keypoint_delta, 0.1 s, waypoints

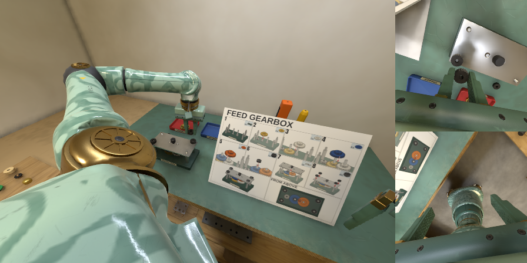R 295 275 41, 0 100 0, 47 0 -88, 110. L -29 388 485, 0 100 1, -97 0 24, 25. Base. Head 62 39. Camera 524, 0 63 78, 100 0 0

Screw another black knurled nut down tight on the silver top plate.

R500500500501500500501500500 L490490441526500478474500518 B501500500 E498500
